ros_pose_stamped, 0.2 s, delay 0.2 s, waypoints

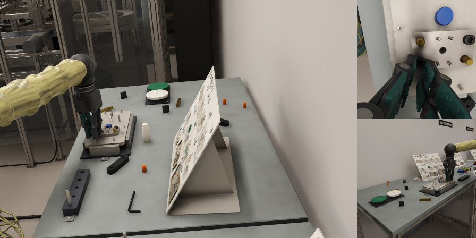R 553 -393 72, 1 0 -100, 67 -74 1, 12. Base. Camera 227 -1653 672, 42 80 -42, 86 -50 -8
pose: {position: {x: 0.5533, y: -0.3934, z: 0.0716}, orientation: {x: 0.934, y: 0.357, z: 0.005, w: 0.001}}
gripper: {position: 0.0122}
base: {forward: 0.0000, left: 0.0000, turn_left: 0.000}

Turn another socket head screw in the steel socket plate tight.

pose: {position: {x: 0.5485, y: -0.3787, z: 0.0721}, orientation: {x: 0.999, y: -0.038, z: 0.004, w: -0.001}}
gripper: {position: 0.0000}
base: {forward: 0.0001, left: 0.0000, turn_left: 0.001}
